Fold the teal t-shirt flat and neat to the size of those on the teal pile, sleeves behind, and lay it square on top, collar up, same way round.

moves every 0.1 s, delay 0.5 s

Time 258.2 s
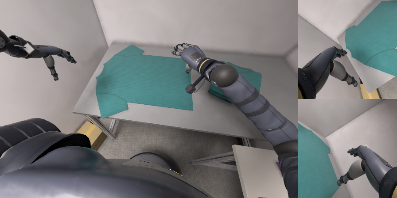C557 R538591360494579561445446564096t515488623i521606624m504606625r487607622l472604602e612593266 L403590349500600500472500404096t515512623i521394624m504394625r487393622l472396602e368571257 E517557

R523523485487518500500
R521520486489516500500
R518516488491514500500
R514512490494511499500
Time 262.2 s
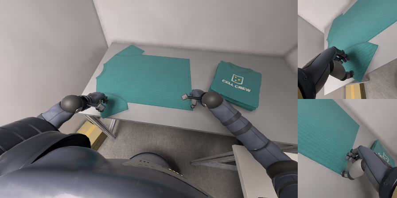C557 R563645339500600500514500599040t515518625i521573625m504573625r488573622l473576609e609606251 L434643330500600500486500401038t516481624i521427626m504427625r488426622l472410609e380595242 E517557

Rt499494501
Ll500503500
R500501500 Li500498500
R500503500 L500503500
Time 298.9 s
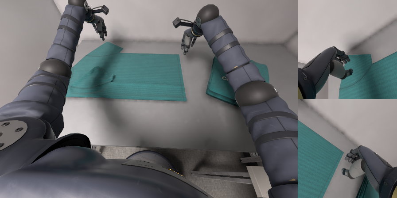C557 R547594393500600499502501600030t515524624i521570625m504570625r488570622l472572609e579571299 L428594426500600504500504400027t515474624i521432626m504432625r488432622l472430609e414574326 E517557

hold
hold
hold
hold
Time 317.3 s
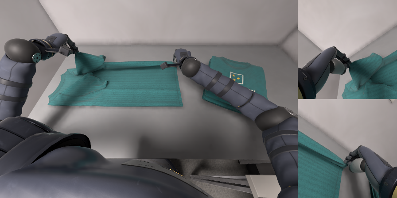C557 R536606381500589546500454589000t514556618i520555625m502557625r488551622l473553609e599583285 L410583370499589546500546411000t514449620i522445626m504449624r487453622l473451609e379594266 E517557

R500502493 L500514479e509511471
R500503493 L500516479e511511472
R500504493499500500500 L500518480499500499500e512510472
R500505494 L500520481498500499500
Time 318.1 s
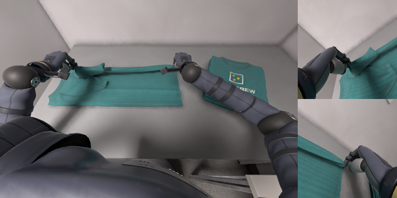C557 R536608376500589547500453589000t514556618i520555625m502557625r488551622l473553609e601585283 L411593353500588547500547412000t514449620i522445626m504449624r487453622l473451609e387605246 E517557

R500506497 L500517492
R500505498 L500514494499500500500
R500504499 L500511496
R500502499 L500507498
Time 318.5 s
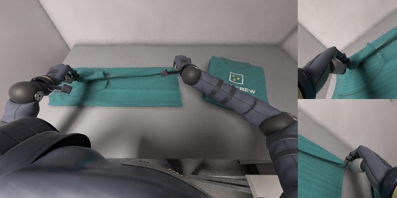C557 R536611373500590544500456590000t514556618i520555625m502557625r488551622l473553609e602585282 L411603345500590544501544410000t514449620i522445626m504449624r487453622l473451609e393608234 E517557

R500502500 L500504499
R500501500
hold
hold
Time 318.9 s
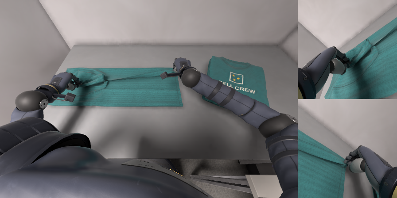C557 R536613372500590543500457590000t514556618i520555625m502557625r488551622l473553609e602587281 L411611341500591543500543409000t514449620i522445626m504449624r487453622l473451609e398609227 E517557

hold
hold
hold
hold
hold
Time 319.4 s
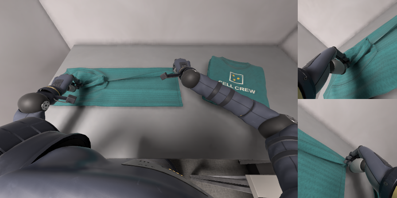C557 R536614372500590543500457590000t513556618i520555625m502557625r488551622l473553609e602587281 L411612341500591542500542409000t514449620i522445626m504449624r487453622l473451609e399609225 E517557

hold
hold
L500500500
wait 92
L500500499499500500500
R500500499 L500499498498500500500
L501498496496500500500
R500500498 L501498495494500500500
R500500498 L500499494493500500500
R501500498 L501499494492500500500
R501500498 L501498493492500500500
R500500498 L501498493492500500500
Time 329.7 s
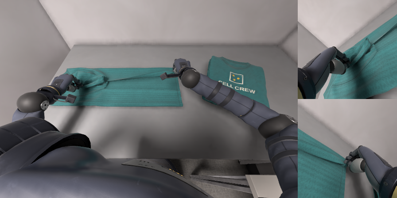C557 R536614372500590543500457590000t513556618i520555625m502557625r488551622l473553609e602587281 L411612340500591541500541409000t514449620i522445626m504449624r487453622l473451609e398608225 E517557

R500500498 L501498494492500500500
R500500498 L500498495493500500500
L500499496495500500500
R500500499 L501499497497500500500
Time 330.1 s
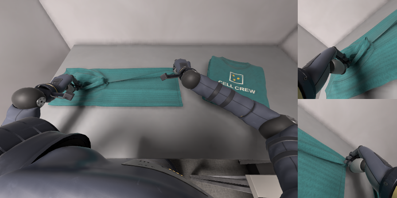C557 R536614371500590543500457590000t513556618i520555625m502557625r488551622l473553609e602587280 L411612337500595531500531405000t514449620i522445626m504449624r487453622l473451609e394606228 E517557

hold
hold
hold
hold
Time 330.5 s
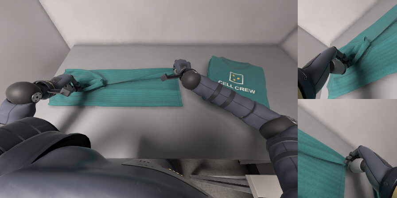C557 R536614370500590543500457590000t513556618i520555625m502557625r488551622l473553609e603588280 L411611334500598519501519402000t514449620i522445626m504449624r487453622l473451609e389602231 E517557

hold
L499498501
R500499500 L499496504501500500500
R500499501 L499494506503500500500
R500498502 L500491508504500501500
R501498502 L500488510504500501500
R501498502 L499485513505500500500
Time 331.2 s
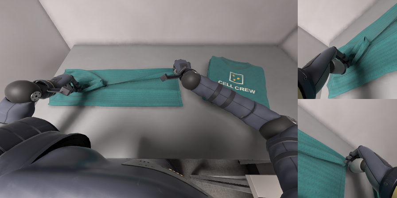C557 R536614370500590543500457590000t513556618i520555625m502557625r488551622l473553609e603588280 L412611334500598518501518402000t514449620i522445626m504449624r487453622l473451609e388602232 E517557

R500498502499500501500 L499484515505500500500
R500498502 L499483515505500500500
R500498502500500500500 L499482516506500500500
R500497502 L500480517506500500500
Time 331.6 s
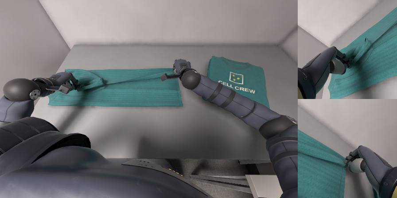C557 R536614370500590543500457590000t513556618i520555625m502557625r488551622l473553609e603587280 L411608336500598521500521402000t514449620i522445626m504449624r487453622l473451609e387602234 E517557

R500497502 L501480518506500500500
R500498502 L500481518506500500500
R500498502 L500483518505500500500
R500497502 L500485518505500500500
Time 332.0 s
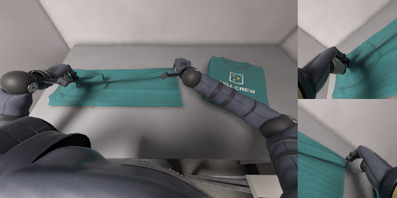C557 R536613371499591542500458591000t513556618i520555625m502557625r488551622l473553609e602587281 L411601343499596528500528404000t514449620i522445626m504449624r487453622l473451609e385601241 E517557

R500498502 L500487518504500500500
R501498502 L500488518503500500500
R501498502 L500489518503500500500e493488516
R501498502 L500491518
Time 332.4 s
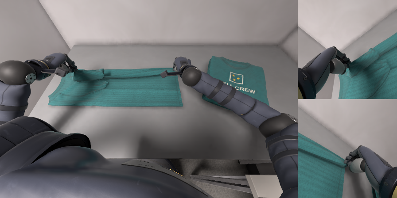C557 R536612372500591542500458591000t513556618i520555625m502557625r488551622l473553609e602586281 L411594350499593536500536407000t514449620i522445626m504449624r487453622l473451609e383600249 E517557

R500498502 L500491518502500500500
R500498502 L501492518503500499500
R500498502 L501494516
L500496513502500500500
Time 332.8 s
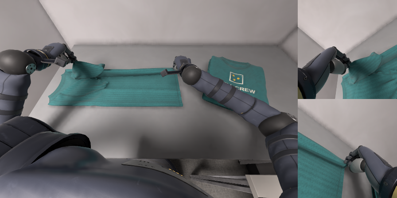C557 R536611373499591542500458591000t513556618i520555625m502557625r488551622l473553609e602586282 L410586359499591542500542409000t514449620i522445626m504449624r487453622l473451609e380597257 E517557

R500499501 L500498509
R500499501 L500498506
L500499503501500500500
hold
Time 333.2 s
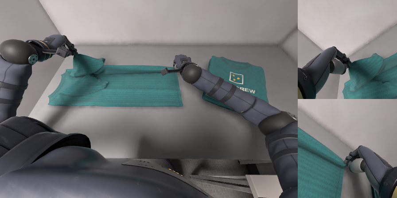C557 R536610374499591542500458591000t513556618i520555625m502557625r488551622l473553609e601585283 L410583368500589545500545411000t514449620i522445626m504449624r487453622l473451609e377592264 E517557

hold
hold
hold
hold
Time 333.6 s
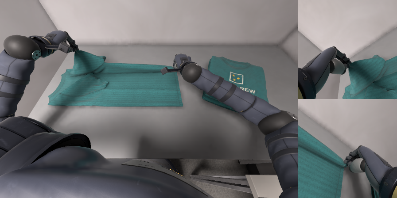C557 R536610375500591542500458591000t513556618i520555625m502557625r488551622l473553609e601585283 L410581372500589546500546411000t514449620i522445626m504449624r487453622l473451609e377589267 E517557

hold
L500499500
hold
hold
L500500500
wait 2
R500499500 L501498502
R500499501 L501495504
R500498503 L502493506
R501498504 L502492509
R501498505 L502490512
R500498505 L503489514
